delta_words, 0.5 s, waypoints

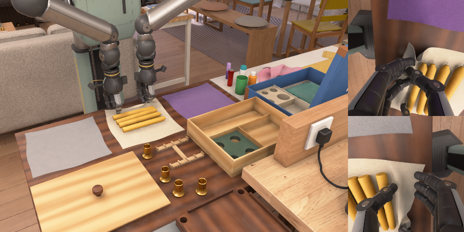R -237 678 1092, 0 100 1, -45 -1 89, 33, tips 0 -26 145, 23 24 146, 0 24 147, -23 24 147. L -110 665 1145, -1 100 1, 54 2 -84, 0, tips 0 8 145, 23 7 143, 0 -8 149, -23 8 143. Base. Camera 1505, 0 55 84, 100 0 0

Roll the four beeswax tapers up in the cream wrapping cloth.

R down 8t500500500i500500500m500500500r500500500 L right 0t500484491i500500500m500515494r500500500
